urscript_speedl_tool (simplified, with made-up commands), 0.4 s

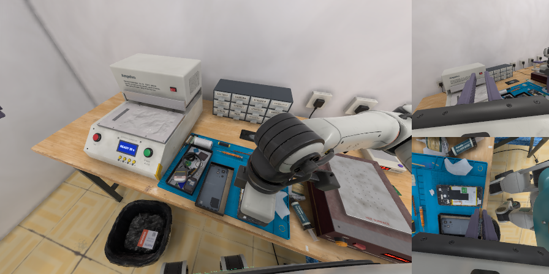R 102 392 121, 0 100 1, -39 0 -92, 9. L -370 133 195, 62 -1 79, 79 0 -62, 24. Base. Head -5 46. Camera 488, 0 72 70, 100 0 0

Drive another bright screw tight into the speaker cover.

right: speedl(in_tool([0.001, -0.001, 0.004, 0.00, 0.00, 0.00]), a=5)
right: rq_move(255)
left: speedl(in_tool([0.000, 0.000, 0.000, 0.00, 0.00, 0.00]), a=5)
left: rq_move(207)
set_base([0.000, 0.000, 0.000])
set_head([0.00, 0.00])
